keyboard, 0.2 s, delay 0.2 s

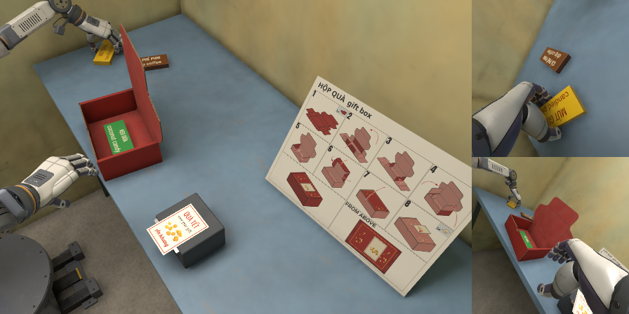R -348 644 475, 14 92 37, 33 -39 86, 60, tips 15 9 125, 21 84 125, 4 84 126, -12 85 122, -28 87 109. L -474 788 1193, 0 98 18, -100 0 -1, 56, tips 15 -10 124, 21 -80 125, 4 -82 125, -13 -83 121, -28 -78 109. Camera 1604, 0 76 65, 100 1 0

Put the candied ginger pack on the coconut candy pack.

L> r10 s1 x15 thumb 0 -2 -1 index 0 2 -1
